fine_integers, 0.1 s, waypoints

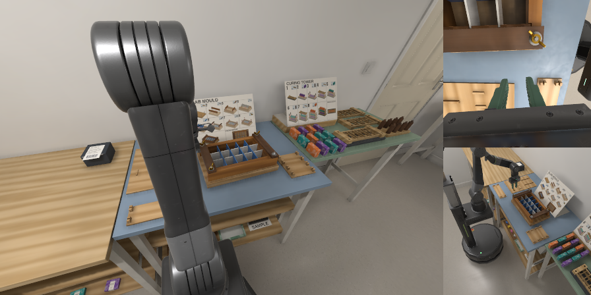R 458 -41 1005, 0 0 -100, -99 -11 0, 30. Base. Camera -86 -23 1490, 76 -20 -62, -26 -97 0
45796,-4096,100500,23350,-20987,-10,2985,0,0,0

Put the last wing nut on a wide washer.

47784,350,100141,23379,-21028,-50,2985,22,-13,-1
